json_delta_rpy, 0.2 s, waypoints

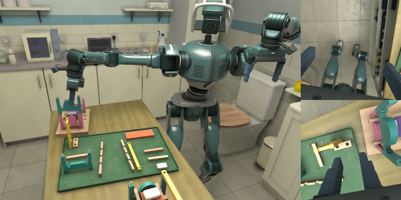R 285 -709 228, 3 -21 -98, -99 -11 0, 28. L 477 62 406, 0 0 -100, 0 -100 0, 110. Base. Camera 1202 -458 691, -88 11 -45, 11 99 4

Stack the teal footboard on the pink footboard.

{"right": {"position": {"x": 50.9, "y": 16.1, "z": -14.0}, "rotation": {"roll": 0.0, "pitch": -0.1, "yaw": 0.5}, "grip": 0.28}, "left": {"position": {"x": -0.3, "y": -0.1, "z": 0.1}}, "base": {"forward": 0.1, "left": 0.0, "turn_left": 0.0}}
